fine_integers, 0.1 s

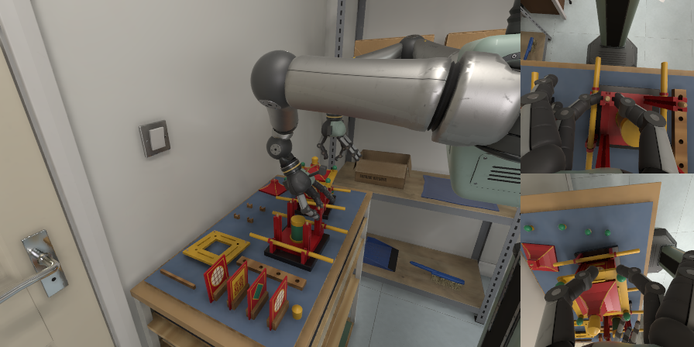R 471 -345 192, 1 0 -100, -100 0 -1, 26, tips 0 -23 145, 23 102 129, 0 21 147, -23 103 129. L 413 -19 122, -52 -4 -85, 0 100 -5, 10, tips 0 15 143, 23 -78 145, 0 -12 145, -23 -78 145. Base. Camera 188 670 556, 48 -79 -39, -86 -51 -5
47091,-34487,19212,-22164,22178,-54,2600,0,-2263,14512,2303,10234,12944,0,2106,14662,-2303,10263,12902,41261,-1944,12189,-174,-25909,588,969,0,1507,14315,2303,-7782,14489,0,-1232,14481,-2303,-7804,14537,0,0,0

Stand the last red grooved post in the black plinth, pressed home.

47159,-34497,19218,-22171,22182,-47,2574,0,-2255,14520,2303,10245,12971,0,2085,14661,-2303,10256,12910,41246,-1900,11916,-184,-25929,560,0,0,807,14115,2303,-7738,14534,0,-32,14081,-2303,-7767,14523,7,-6,-2
